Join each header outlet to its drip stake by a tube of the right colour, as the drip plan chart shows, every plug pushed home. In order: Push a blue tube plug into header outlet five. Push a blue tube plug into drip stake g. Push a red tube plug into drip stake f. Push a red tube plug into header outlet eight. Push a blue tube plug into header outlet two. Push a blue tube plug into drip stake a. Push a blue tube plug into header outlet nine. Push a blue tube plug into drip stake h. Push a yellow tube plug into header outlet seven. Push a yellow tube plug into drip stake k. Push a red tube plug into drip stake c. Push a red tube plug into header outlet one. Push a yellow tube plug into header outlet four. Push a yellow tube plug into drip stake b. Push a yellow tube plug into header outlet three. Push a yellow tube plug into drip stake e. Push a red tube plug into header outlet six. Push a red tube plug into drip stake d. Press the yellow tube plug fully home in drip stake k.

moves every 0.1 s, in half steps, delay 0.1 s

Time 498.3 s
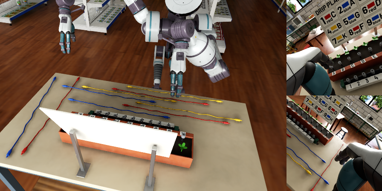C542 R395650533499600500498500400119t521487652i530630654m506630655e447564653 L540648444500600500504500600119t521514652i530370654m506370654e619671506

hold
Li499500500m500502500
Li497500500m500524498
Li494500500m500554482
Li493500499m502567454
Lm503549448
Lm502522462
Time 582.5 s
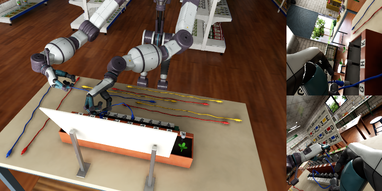C542 R414673469594533502502501400009t524537633i526579635m509554593e410655595 L454674418518572433583525550013t524465633i526419636m508445595e560638532

R543470505505508524500 L510448565501506499500
R554468507506510531500 L522466582503508497500
R560462507506510534500 L533480593503510494500
R562472507506510534500 L543488594504512493500e581520502
R564486506506510534500e472488529 L549492588504512493500e584512502
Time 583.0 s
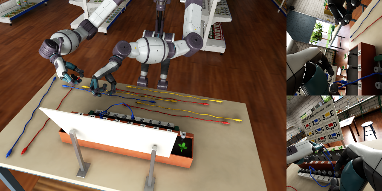C542 R426666471582557498493505400009t524537633i526579635m509554593e405657606 L459664439516572432587523544012t524465633i526419635m508445594e576642531

R562504504506508534500 L564492569504510493500
R561518503505508535500 L580494552506510494500
R562532504505510535500 L597492532506510494500
R565534504506510534500 L607492519506510494500
R565536504508510535500 L611490514506510494500e615474507
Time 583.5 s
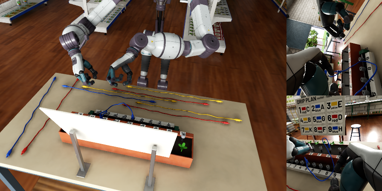C542 R442671472559580495482507402009t524537633i526579635m509554593e401655611 L479661454512572432592517535012t524465633i526419635m508445594e601644532

R564538503508508535500 L611490514506512494500
R562538504508508535500 L609490513506512494500
R565540504507510537500 L611492514506510494500
R565538504507510537500 L611488514504510496500
R564538503507510537500 L612490513504510496500
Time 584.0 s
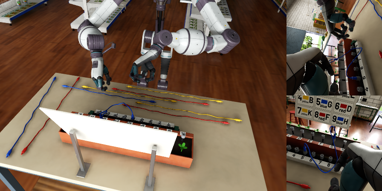C542 R458682473530595496471505404009t524537633i526579635m509554593e406657605 L508658458509574433596511526012t524465633i526419635m508445594e631637537

R562542501506508534500 L612490513506510494500e606448534
R561546503508508532500 L611490511506510494500e601442539
R547554503506506528500 L609488513504510496500
R533562501503504520500 L611488514504510496500
R517564502503502511500 L611490514506510494500
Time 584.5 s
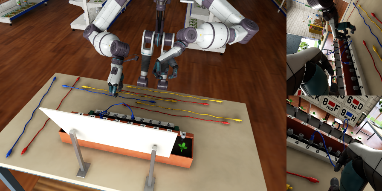C542 R471694474503600499464500407009t524537633i526579635m509554593e417661596 L537655462506575434598506516012t524465633i526419635m508445594e659624547

R506546500502502504500 L611488514506512494500
R499524499 L606488513504510496500
R499512501 L599490512504510496500
L579492509503508497500
L557494504503504497500
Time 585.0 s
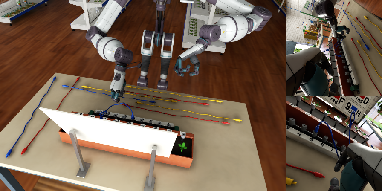C542 R472703474500600500462500407009t524537633i526579635m509554593e421665596 L564652466503576435600501507012t524465633i526419635m508445594e680610563

L528498502501502499500
L510500498
hold
hold
R508508497500496500500
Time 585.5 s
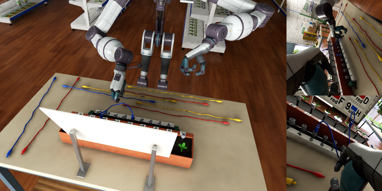C542 R472703474500600500462500407009t524537633i526579635m509554593e421665596 L569652467503577436600501505012t524465633i526419635m508445594e685607568

R517518494500494500500
R527528489500492500500e511504491 L500500500
R531534485500490500500e514504488
R525534488500490500500
R515528493
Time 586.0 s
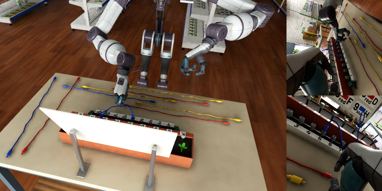C542 R478709471500600501469501405009t524537633i526579635m509554593e424665594 L569652467503577436600501505012t524465633i526419635m508445594e685607568

R506524497499498499500
R503522500
R500518500
R500514500
hold
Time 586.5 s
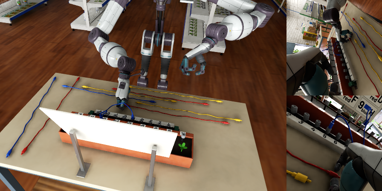C542 R479714471500600500471500404008t524537633i526578635m509554593e426667595 L569652467503576436600501505012t524465633i526419635m508445594e685607568

hold
Ri499501501
Ri499502501
Rt500502500i500500501
R499506501t500505500i500496501
R499504501
hold
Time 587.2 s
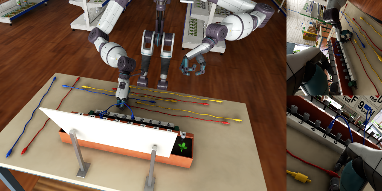C542 R479715471500600500471500404006t524539633i526578634m509554593e426667595 L569652467503577436600501505012t524465633i526419635m508445594e685607568

Rt500503500i500496501
Ri500496501
Rt500502500i500496501
Rt500501499i500499500
Rt501506496i501495497m500500497
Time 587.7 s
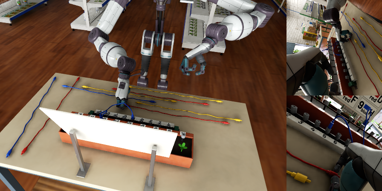C542 R479714471500600500471500404000t524543634i527572635m509554593e426667595 L569652467503577436600501505012t524465633i526419635m508445594e685607568

Rt502511494i502490494m500499496
Rt502511494i502489494
Rt501512495i502489495m500500496
R500496500i502489495m500500496 L492498503
R501486501m500500496 L483494506
